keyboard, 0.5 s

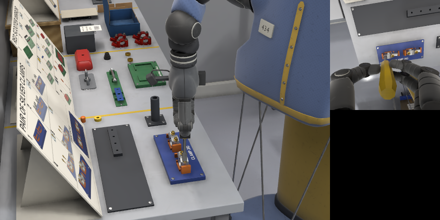R 35 675 1107, 1 100 3, 0 -3 100, 18, tips 0 -21 158, 15 19 160, -15 21 160. Base. Camera 813, -1 49 87, 100 2 0

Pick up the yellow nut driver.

> a2 w2 i1 e52 x15
